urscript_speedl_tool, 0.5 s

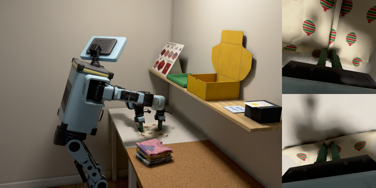R 164 822 2045, 0 100 -1, 25 0 -97, 15. L 16 821 2003, 13 99 3, 24 0 -97, 16. Base. Camera 1636, 0 25 97, 100 -1 0

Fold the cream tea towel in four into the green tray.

speedl(in_tool([-0.001, 0.002, 0.000, 0.01, 0.01, 0.00]), a=5) # right
rq_move(240) # right
speedl(in_tool([0.000, 0.000, 0.000, -0.01, 0.00, 0.00]), a=5) # left
rq_move(242) # left
set_base([0.000, 0.000, 0.000])
